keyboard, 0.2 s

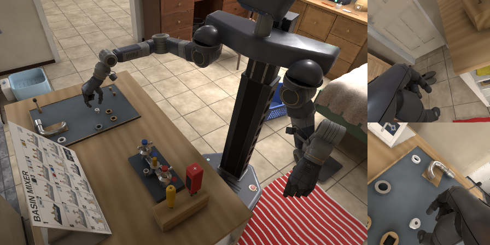R -405 789 930, 0 100 -1, -80 -1 -60, 19, tips 15 23 124, 15 71 125, 6 44 74, -10 40 66, -21 39 60. L 392 737 443, 0 100 0, 62 0 78, 18, tips 15 -24 125, 15 -69 125, 6 -44 74, -10 -40 66, -22 -39 59. Base. Camera 1693, 3 70 72, 100 -4 0

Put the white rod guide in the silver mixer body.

R> d2 f16 s4 i1 L> x1
